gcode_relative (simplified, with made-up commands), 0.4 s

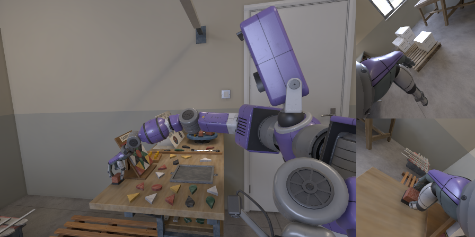R 691 -483 47, 0 0 -100, 92 -39 0, 28, tips 15 25 124, 23 67 126, 7 67 125, -10 41 57. L 415 423 158, 0 0 -100, -64 -77 0, 96, tips 15 12 123, 21 -106 124, 4 -106 125, -13 -107 122. Base. Camera 507 555 480, -13 -98 -15, -99 14 -5

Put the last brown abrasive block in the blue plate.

T1 G91 G1 X-56.6 Y13.9 Z49.9 A-0.1 B-0.2 C-5.9 S12.9
T1 M100 (ring) 0.0 1.0 -0.5
